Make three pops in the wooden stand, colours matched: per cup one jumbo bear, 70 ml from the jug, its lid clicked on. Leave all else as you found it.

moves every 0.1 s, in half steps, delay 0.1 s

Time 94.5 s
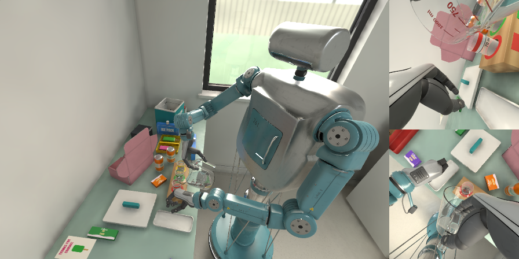C534 R512650401578557474439579491042t514518625i521575625m504576624e523621479 L481681362444581482573539444007t515468624i516438625m506456574e592639331

hold
hold
hold
R492500500500500496500
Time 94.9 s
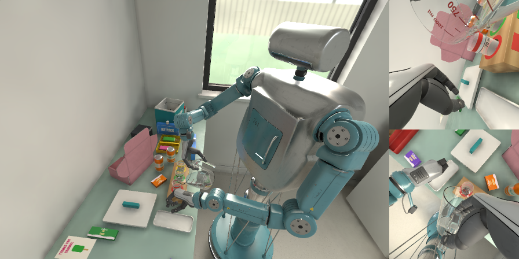C534 R512650401578557474439579491042t514518625i521575625m504576624e523621479 L481681362444581482573539444007t515468624i516438625m506456574e592639331

R488496500502500494500
R486496500502500492500
R486496498502500492500
R486496498502500492500e486488494
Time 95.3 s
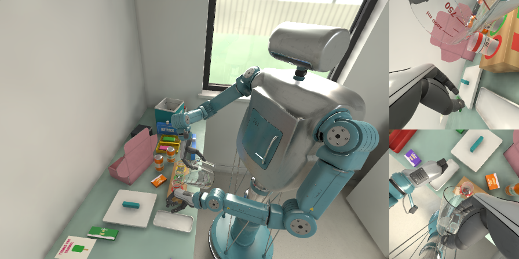C534 R511649400580554474443581491042t514518625i521575625m504576624e522620477 L481681362444581482573539444007t515468624i516438625m506456574e592639331

R486496500502502492500e484482496
R488498500502502492500e486482500
R488498500502500494500e486484498
R490500500502500494500e490490496
